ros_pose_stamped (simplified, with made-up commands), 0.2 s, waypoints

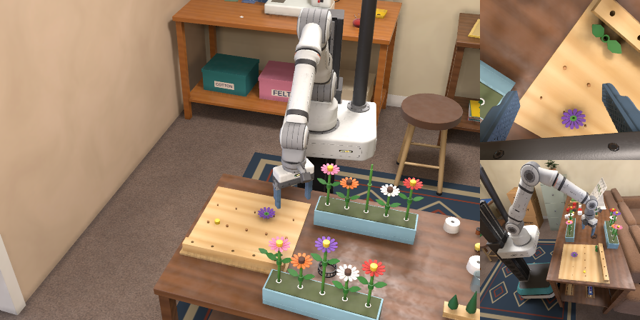R 617 -35 186, -1 1 -100, 55 -84 -1, 87. Base. Camera 1943 80 1279, -80 -16 -58, -18 98 -3
pose: {position: {x: 0.6171, y: -0.0348, z: 0.1855}, orientation: {x: -0.958, y: -0.286, z: 0.005, w: 0.005}}
gripper: {position: 0.0874}
base: {forward: 0.0000, left: 0.0000, turn_left: 0.000}

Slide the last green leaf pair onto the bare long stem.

pose: {position: {x: 0.6425, y: -0.0538, z: 0.1647}, orientation: {x: -0.978, y: -0.208, z: 0.003, w: 0.003}}
